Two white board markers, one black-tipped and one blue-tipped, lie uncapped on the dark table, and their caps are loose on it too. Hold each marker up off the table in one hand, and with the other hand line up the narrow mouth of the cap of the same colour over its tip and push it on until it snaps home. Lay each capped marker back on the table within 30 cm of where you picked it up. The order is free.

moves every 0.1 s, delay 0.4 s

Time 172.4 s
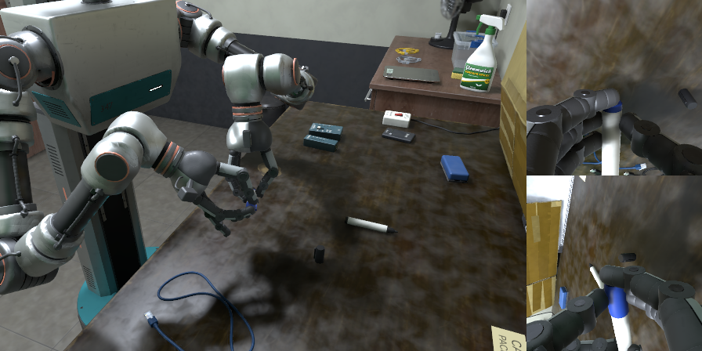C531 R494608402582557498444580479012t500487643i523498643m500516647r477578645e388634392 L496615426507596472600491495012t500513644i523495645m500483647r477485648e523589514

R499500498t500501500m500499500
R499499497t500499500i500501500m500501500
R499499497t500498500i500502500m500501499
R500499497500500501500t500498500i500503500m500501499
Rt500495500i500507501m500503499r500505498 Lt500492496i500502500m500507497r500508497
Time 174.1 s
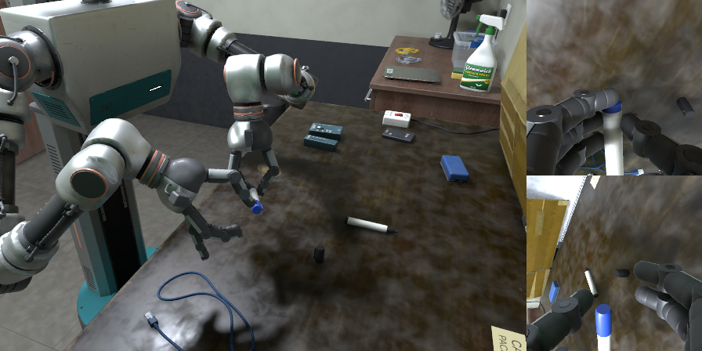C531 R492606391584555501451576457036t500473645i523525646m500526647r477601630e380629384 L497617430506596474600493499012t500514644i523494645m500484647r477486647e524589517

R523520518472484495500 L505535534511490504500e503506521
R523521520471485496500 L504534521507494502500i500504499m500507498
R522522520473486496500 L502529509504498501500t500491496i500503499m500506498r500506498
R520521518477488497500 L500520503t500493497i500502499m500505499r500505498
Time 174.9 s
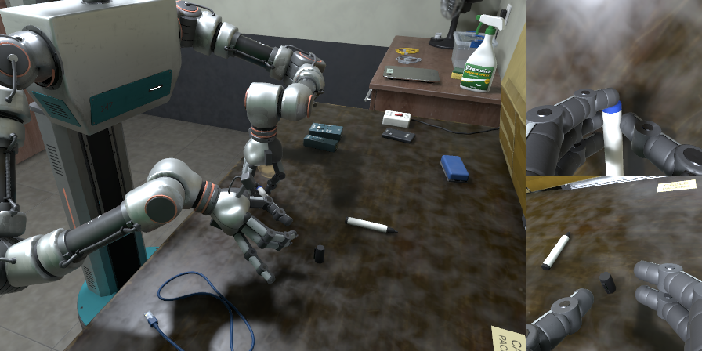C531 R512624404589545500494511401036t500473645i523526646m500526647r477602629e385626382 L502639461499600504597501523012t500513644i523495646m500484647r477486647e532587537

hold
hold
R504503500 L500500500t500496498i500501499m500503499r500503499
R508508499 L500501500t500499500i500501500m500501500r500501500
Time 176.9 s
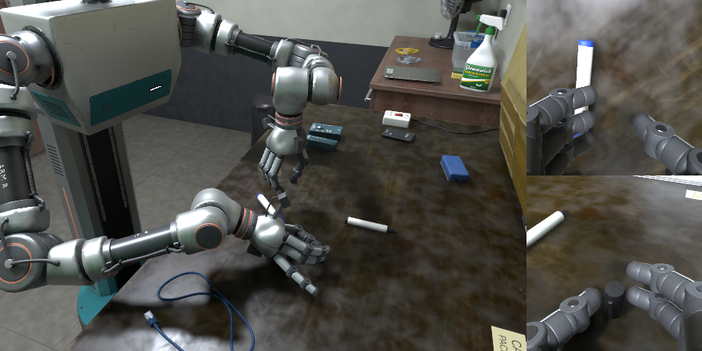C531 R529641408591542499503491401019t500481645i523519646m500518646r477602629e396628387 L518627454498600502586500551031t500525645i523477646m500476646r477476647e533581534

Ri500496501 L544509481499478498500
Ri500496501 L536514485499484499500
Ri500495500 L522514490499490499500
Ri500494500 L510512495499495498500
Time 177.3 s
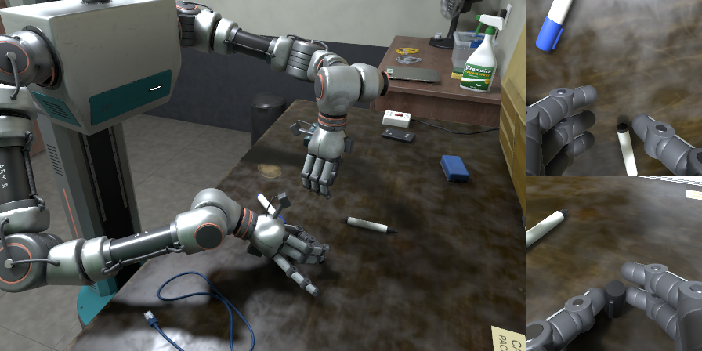C531 R529641408591542499503491401015t500484645i523514646m500517647r477602629e396628387 L540624444499600501558500581031t500525645i523477646m500476646r477476647e532576527

R500500500i500494500 L503508499499498498500
Rt500503499i500498499m500498499 L501503500
Rt500509497i500496497m500493498r500498502
Rt500505500i500498500m500495500r500501500 L500500500500500500500
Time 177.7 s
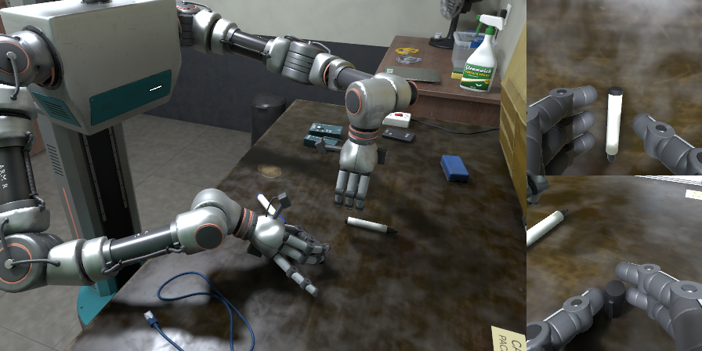C531 R529641408591542499503491400017t500482645i523510647m500517647r477602629e396628387 L553629439499600500539500592031t500525645i523477646m500476646r477476647e529575518

Rt500502500i500498500m500498500r500500501 L500501500t500499500i500501500m500501500r500501500
Rt500505498i500495499m500493498r500496504 L500505500t500497500r500502500
Rt500510495i500492496m500489495r500494505 L500510499t500499500r500501500
Rr500492507 L501517499501500500500
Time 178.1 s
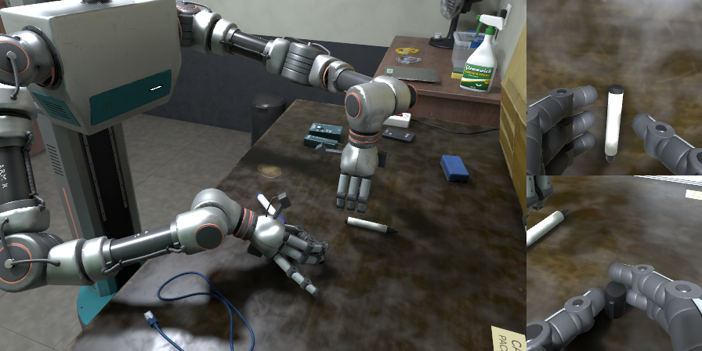C531 R529641408591542499503491401014t500485644i523505645m500516646r477602630e396628387 L554631439500600499538500593031t500525645i523477646m500476646r477476647e529576518

Rt500511495i500494497m500488495r500493505 L501523499
Rt500510496r500494505 L500522499
Ri500498500m500487496r500493505 L500516500
Rt500509497m500486495r500493504 L500510500
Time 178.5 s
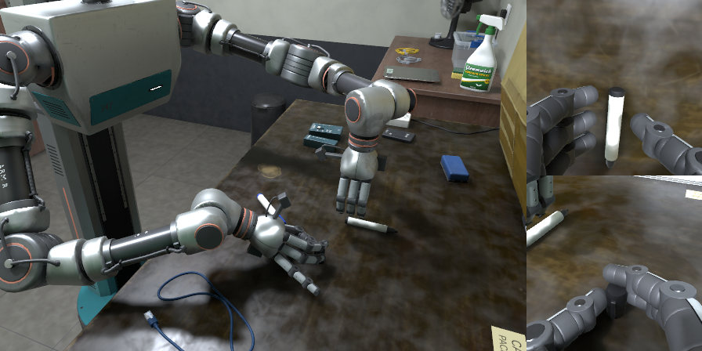C531 R529641408591542499503491401013t500486644i523499644m500517647r477598633e396628387 L554634438500600500538500593029t500523645i523477646m500477646r477477647e529577518

Rr500496503 L500505500t500498500i500502500m500502500r500503500
Rr500497502 L500502500t500496500i500505500m500504500r500505500
Rr500496502 L500501500t500496500r500505500
Ri500499500r500499500 Lt500496500i500505500m500504500r500505500
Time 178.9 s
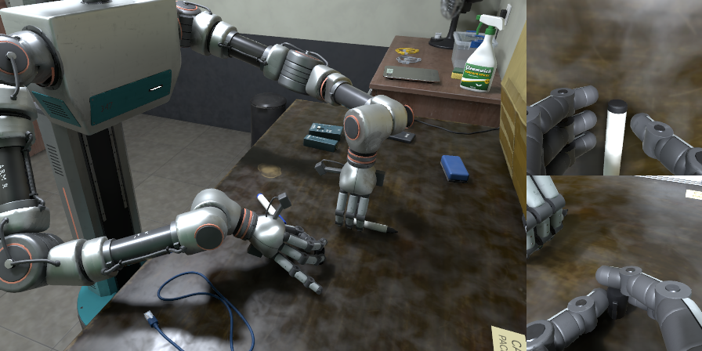C531 R529641408591542499503491401012t500487644i523495642m500517647r477590639e396628387 L554642438500600501538500593029t500523645i523478646m500477646r477477647e527581517

Rm500485495r500499500 Lt500496500i500505500m500504500r500505500
Rr500498501 Lt500496500i500505500m500504500r500505500
Rr500496502 Lt500496500i500505500m500504500r500505500
Lt500496500i500505500m500504500r500505500
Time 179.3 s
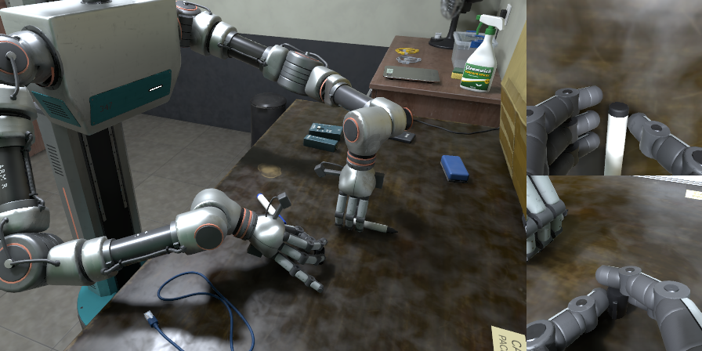C531 R529641408591542499503491401012t500487644i523495643m500517647r477585642e396628387 L554643438500600500538500593022t500520645i523482646m500480646r477481647e527581516

Lt500501500i500505500m500504500r500505500
Rr500497501 Lt500501500i500505500m500499500r500500499
Li500505500r500499500
Li500505500
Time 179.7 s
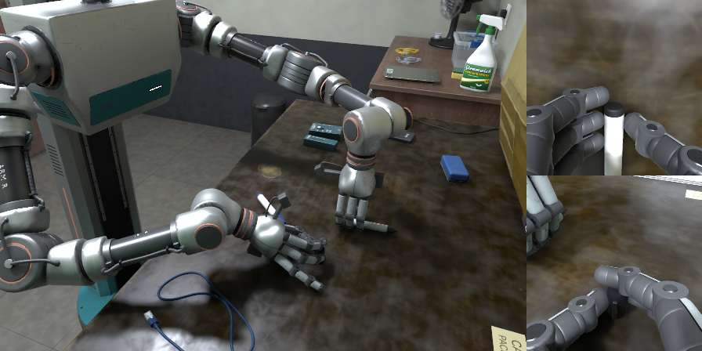C531 R529641408591542499503491401012t500487644i523494643m500517647r477582643e396628387 L554643438500600500538500593015t500517645i523487646m500484646r477486647e527581517

Rr500498501 Lt500497499i500500499m500503499r500502499
Lt500493498i500501499m500505499r500505499
L500501500t500488496i500503498m500508498r500508498
Lt500488495i500504498r500507498
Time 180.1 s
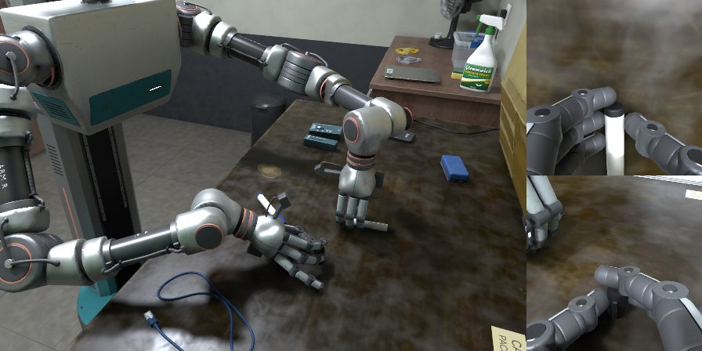C531 R529641408591542499503491401012t500487644i523494643m500517647r477579644e396628387 L554643438500600500538500593016t500517645i523493647m500484647r477486647e527581517

Lm500508498
Li500502499r500506498
Lr500507498
Lt500490496m500509497
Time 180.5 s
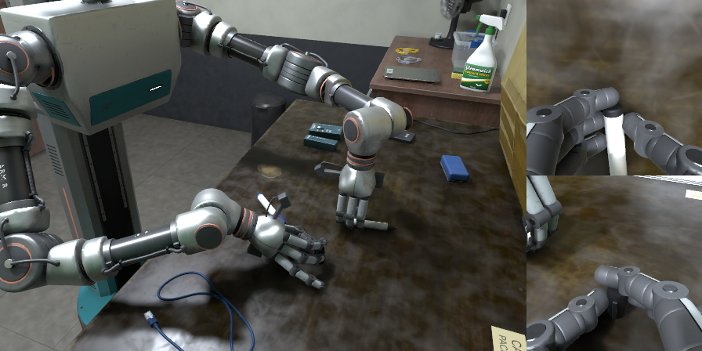C531 R529641408591542499503491401012t500487644i523494643m500517647r477578645e396628387 L554643438500600500538500593012t500515644i523495645m500485646r477488646e527581517

R500498500 L500499500
R500494500 L500495500
R501483499504501501500 L499485500498503501500
R503472499509502504500m500484494 L498476501496509502500
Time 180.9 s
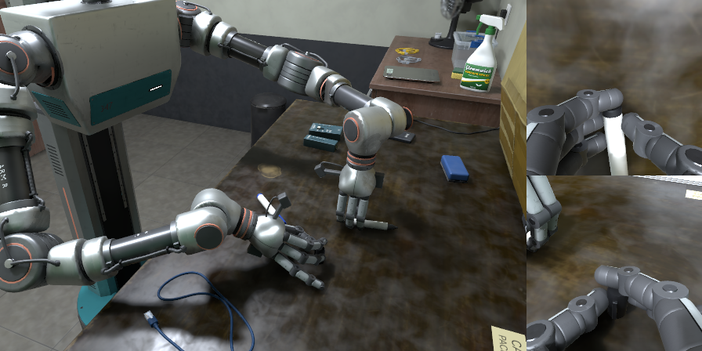C531 R529641408591542499503491401012t500487644i523494643m500517647r477578645e396628387 L554643438500600500538500593012t500515644i523498644m500485647r477489647e527581517

R506465499518504508500 L495472504493518502500
R510462499526506512500 L493472507489525503500
R512463500528507514500 L490475508487528503500
R513466500528508515500e538485506 L488479508486529501500
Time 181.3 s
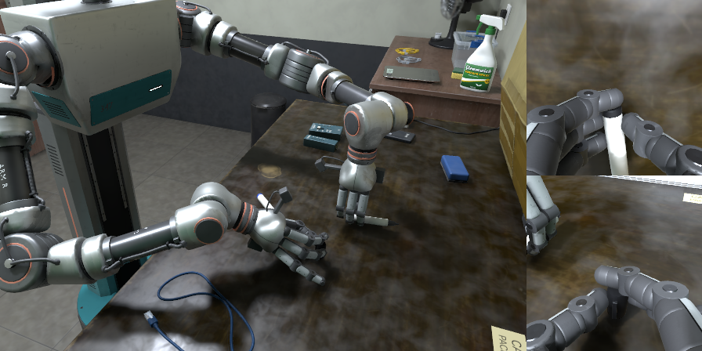C531 R529635407590543500502495400012t500487644i523494643m500517647r477578645e397627386 L553639438499600498541502591012t500515644i523498644m500485647r477489647e528580518

R514469499527510516500 L486481509485528500500
R515469500526511517500 L485482510485528499500
R517468501525512518500 L484483510485528498500
R517469503523512518500 L483483510484526497500
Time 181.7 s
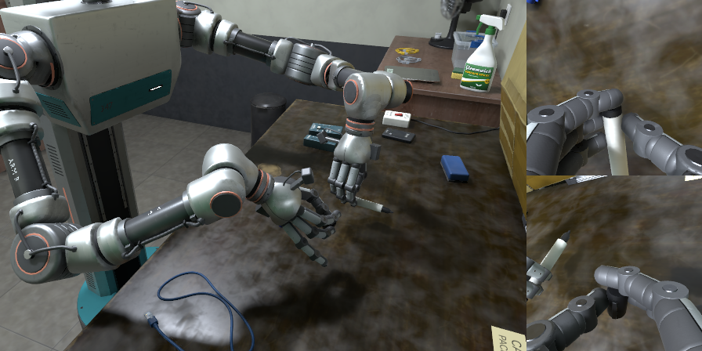C531 R533619407582557511490533406012t500487644i523494643m500517647r477577645e409621385 L549627441492598483572517567012t500515644i523498644m500485647r477489647e532579529

R516473507518511516500 L483485509486522496500
R513478510513509512500 L484487508488518496500
R507488508508506507500 L489491504492511498500
R502497505503502503500 L495495500497505500500
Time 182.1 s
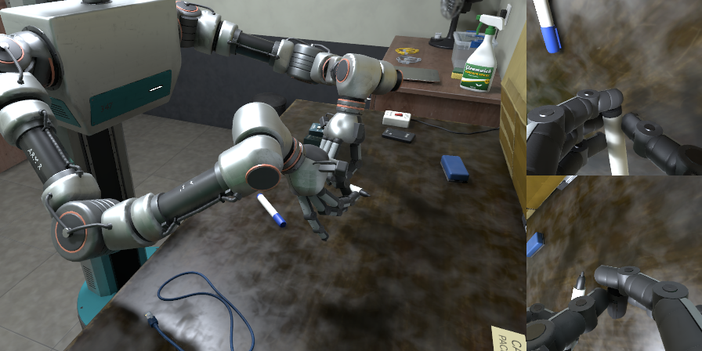C531 R540605408568569525463561430012t500487644i523494643m500517647r477577645e427610388 L542618445484592466593526525012t500515644i523498644m500485647r477489647e534582542

R500500502501501501500
L500500499
hold
hold
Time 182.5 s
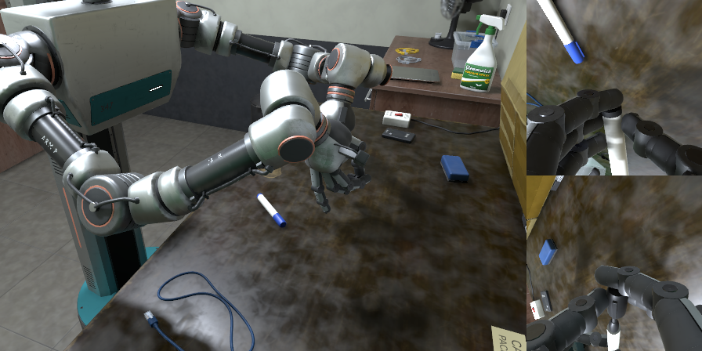C531 R544598412559575530446565447012t500487644i523494642m500517647r477577645e439600392 L536613447479587456597523499012t500515644i523498644m500485647r477489647e534585551

R500501501
R499502503e501504504
R498503507499499500500
R498504510499498500500
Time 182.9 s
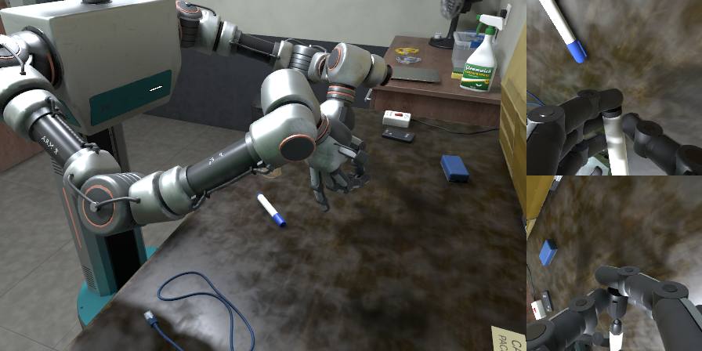C531 R544598412559575530445565447012t500487644i523494642m500517647r477577645e440599392 L536613447478587456597523499012t500515644i523498644m500485647r477489647e534585551

R497505510 Lt500491497m500510497r500507497
R497505510
R498503507
R499502505
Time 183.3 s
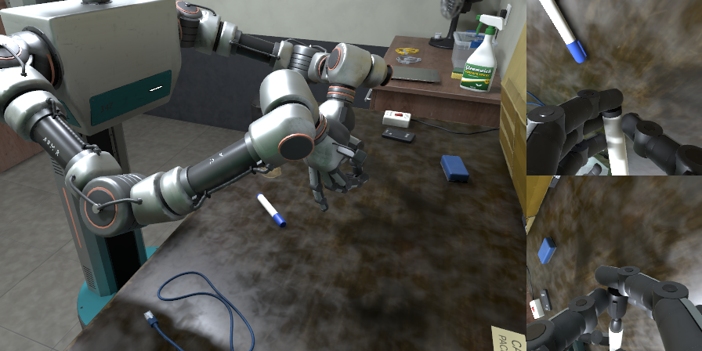C531 R544599414559575530446565446012t500487644i523494642m500517647r477577645e440601393 L536613447478587456597523499012t500515644i523498644m500485647r477489647e534585551

Rt500508497m500483493
hold
hold
R499500500499499500500
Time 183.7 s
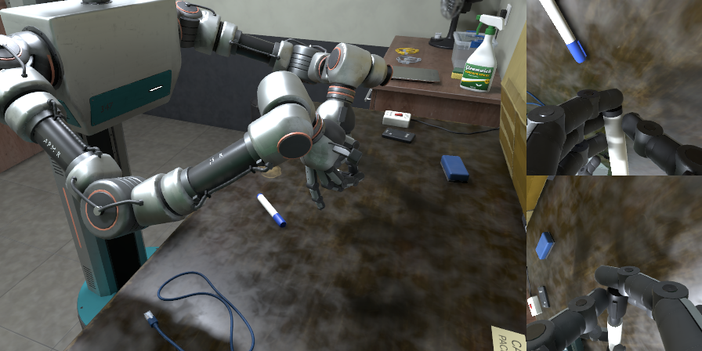C531 R543601418559575531446564446012t500487644i523494642m500517647r477577645e439603394 L536613447478587456597523499012t500515644i523498644m500485647r477489646e534585551

R499500502
R500500504
R500501505
R499502505
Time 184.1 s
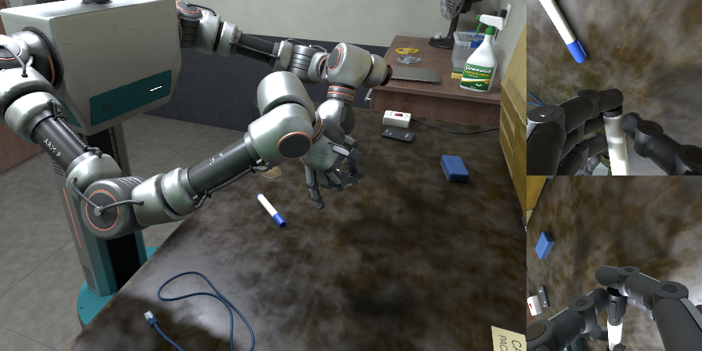C531 R543601418559575531446564446012t500487644i523494642m500517647r477577645e439603394 L536613447478587456597523499012t500515644i523498644m500485647r477489646e534585551

R498502505
R498502505 L500500500500498501500
R498503505 L500500500500495502500
R498503505499502499500 L500500500500492503500
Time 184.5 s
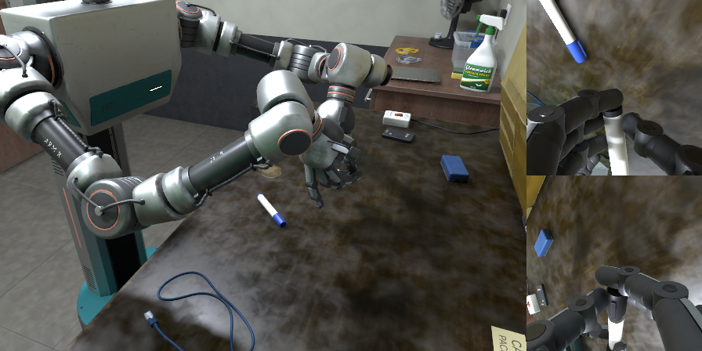C531 R543601420558575531447564445012t500487644i523494642m500516647r477577645e439603395 L536613447478587456597523499012t500515644i523498644m500485647r477489646e534585551

R498502505499506497500 L500500500500491504500
R497502506499508496500 L500499500501492504500
R497503507498507496500 L500499500501493503500
R497503507498507497500 L501499499500495502500
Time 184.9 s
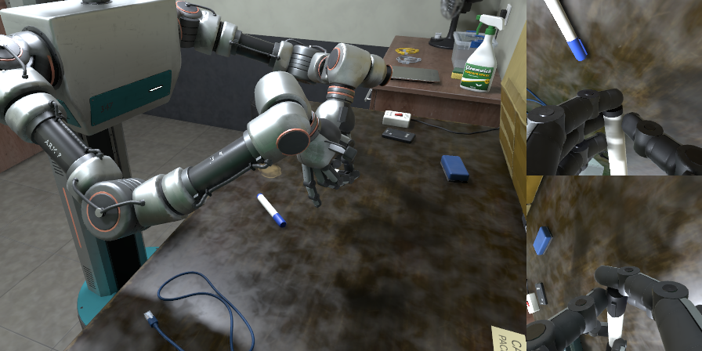C531 R542602422559575530446564445012t500487645i523494642m500516647r477577645e439605395 L536613447479587455597526504012t500515644i523498644m500485647r477489647e534586551

R498503508499507497500 Lr500510496
R498504509499506497500e496510507 L501498498
R497504508e498508507
R497504508
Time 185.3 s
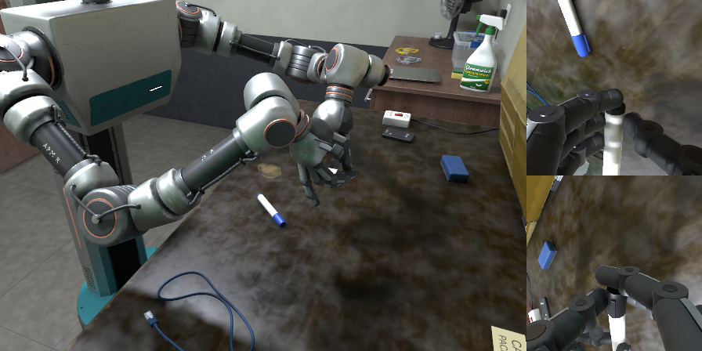C531 R541603424566572521444566449012t500487645i523494642m500516646r477577645e436608396 L536613448480586454594530515012t500515645i523498644m500486647r477486647e534586553

R498504509i500503502
R497504510
R496505511t500512494i500502501m500488496 Lt500489495m500507497r500509497
R496505512
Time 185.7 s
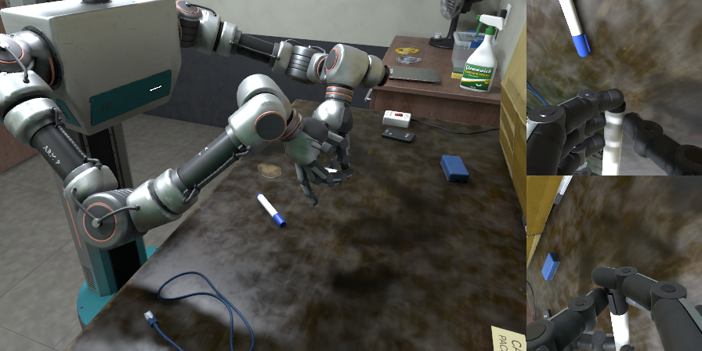C531 R540604426570570515443567452012t500486645i523492641m500516646r477577645e435612398 L536614448479586454594531516011t500515645i523498644m500486647r477486647e534586553

R496506513
R496506514
R496507515
R496508516
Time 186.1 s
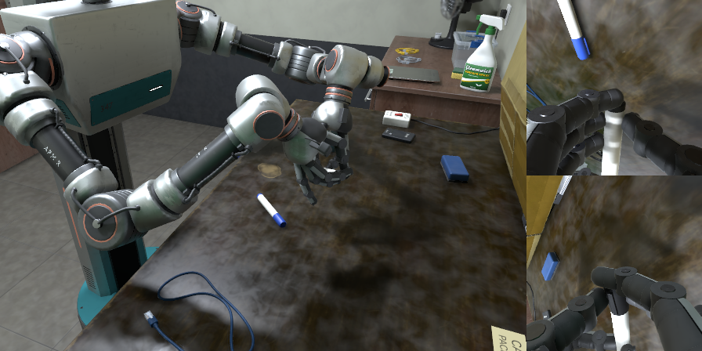C531 R540604427570570514443567453012t500487644i523491641m500517647r477577645e434612398 L536614449479586454594531516011t500515644i523498644m500486647r477486647e534587554

R495508516
R500500499500499501500 L500499499500500500500
hold
hold
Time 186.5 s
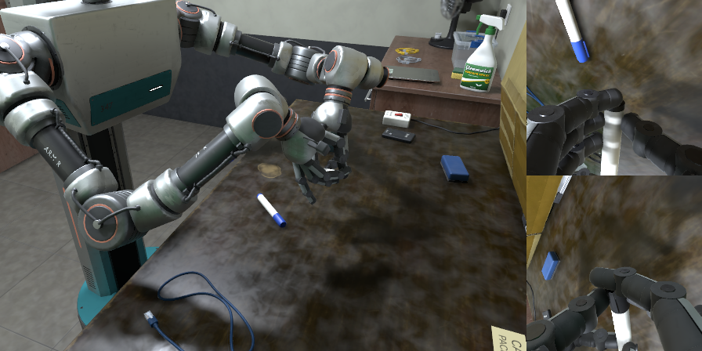C531 R540605428571569513443567453012t500487644i523490640m500517647r477577645e434613398 L535615449479587455594531516011t500514644i523497644m500485647r477485647e534587554

R500500502
R500500502 L501499499
hold
R499501502501499501500
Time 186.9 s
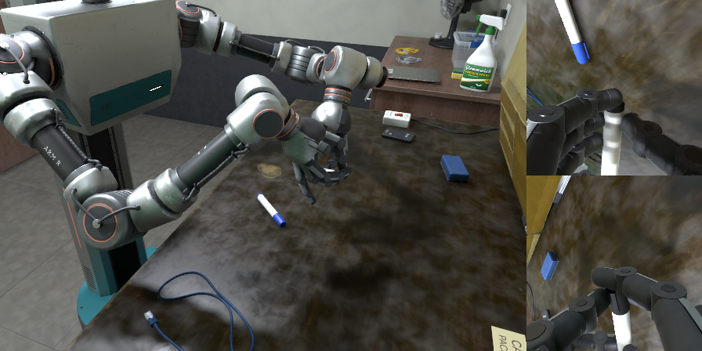C531 R540604428570570514443567453012t500488644i523491641m500518647r477577645e434612398 L535615450479587455594531515011t500514644i523497644m500485647r477485647e534587555

R499502504
R498502507t500510496i500501501
R497503508500499500500
R497503509
R497504509
